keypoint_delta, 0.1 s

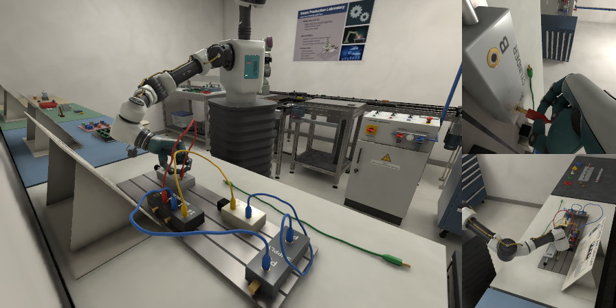R -147 309 593, 53 60 -60, 74 0 67, 1, tips 17 36 106, 18 58 108, 6 46 63, -10 43 56, -22 42 51. Base. Camera 385, 0 38 92, 100 0 0

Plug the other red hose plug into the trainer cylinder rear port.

R496504503503500503496500497t504524483i506476480m500500500r500500500l500500500 B500500500
